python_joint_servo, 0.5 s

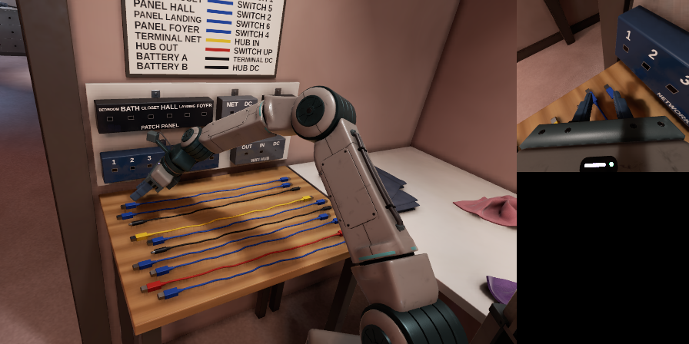R joints 65 48 31 82 26 28 -73, 635 -416 69, 70 5 -71, 7 -100 -1, 38. Torso joints 403. Base. Camera 300 335 555, 2 -89 -45, -99 -8 11
arm.servo_j([1.126, 0.834, 0.536, 1.423, 0.457, 0.490, -1.266])
arm.gripper.move(0.038)
torso.move(0.403)
base.move(0.000, 0.000, 0.000)

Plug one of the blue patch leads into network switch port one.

arm.servo_j([1.066, 0.958, 0.496, 1.266, 0.426, 0.516, -1.255])
